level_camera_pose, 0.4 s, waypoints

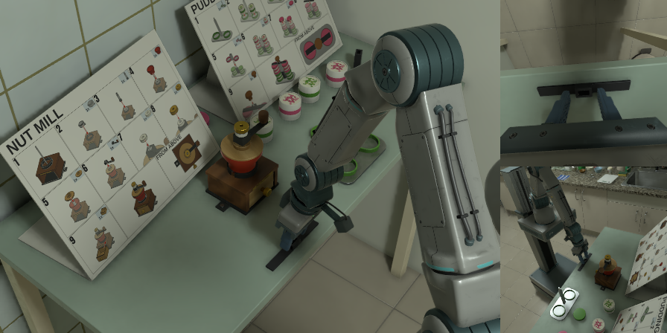R 77 1067 892, -16 98 13, -62 0 -78, 43. Camera 1095, -1 70 72, 100 1 0
R519767473484598513438500422043

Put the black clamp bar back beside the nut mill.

R519769473484598513438500422043
